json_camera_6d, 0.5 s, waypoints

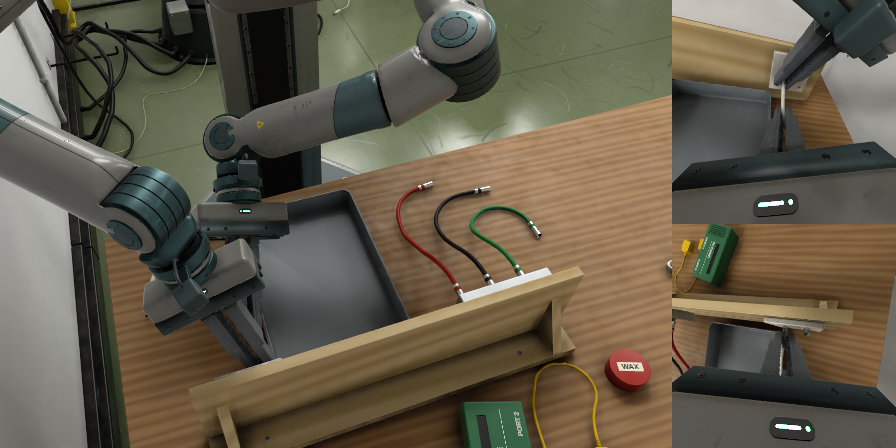R -97 174 755, 38 73 57, -90 43 4, 11. L -121 136 816, 11 98 -16, -89 2 -46, 6. Base. Camera 1578, 0 -63 -77
{"right": {"position": [-0.097, 0.174, 0.755], "rotation": [0.214, 0.530, -0.821, -0.900, 0.433, 0.045], "gripper": 0.011}, "left": {"position": [-0.121, 0.136, 0.816], "rotation": [0.450, -0.194, -0.872, -0.887, 0.018, -0.462], "gripper": 0.006}, "base": [0.000, 0.000, 0.000]}

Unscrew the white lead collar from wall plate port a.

{"right": {"position": [-0.098, 0.172, 0.757], "rotation": [0.234, 0.520, -0.822, -0.916, 0.401, -0.007], "gripper": 0.007}, "left": {"position": [-0.122, 0.133, 0.818], "rotation": [0.451, -0.195, -0.871, -0.886, 0.019, -0.463], "gripper": 0.000}, "base": [0.000, 0.000, 0.000]}
